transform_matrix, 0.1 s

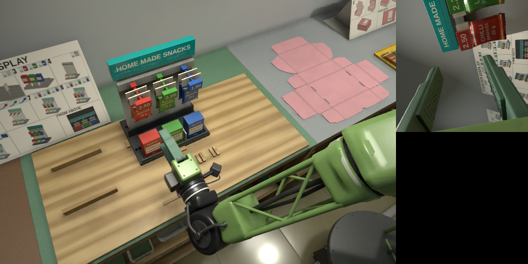R 1010 55 261, 67 -74 6, 4 -4 -100, 54. Base. Camera 879 393 806, 8 -57 -82, -98 -20 5
matrix: -0.741 0.038 0.670 1.010 -0.671 -0.043 -0.740 0.055 0.001 -0.998 0.057 0.261; gripper: 0.054
base: 0.000 0.000 0.000

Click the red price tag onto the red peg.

matrix: -0.741 0.037 0.671 0.987 -0.672 -0.042 -0.740 0.080 0.000 -0.998 0.056 0.261; gripper: 0.094
